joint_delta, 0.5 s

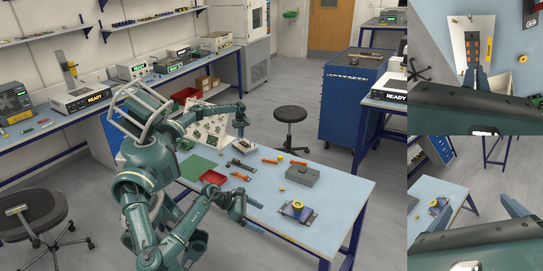R joints 69 58 -61 125 41 -76 -121, 536 -221 1072, 82 6 -57, 8 -100 0, 110. L joints 63 79 -70 50 90 -83 87, 365 695 883, -2 0 -100, -89 -46 2, 7. Torso joints 388. Base. Camera 587 -996 1883, -24 83 -50, 97 21 -12

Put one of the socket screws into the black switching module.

L462469502411521542576498 B500500500
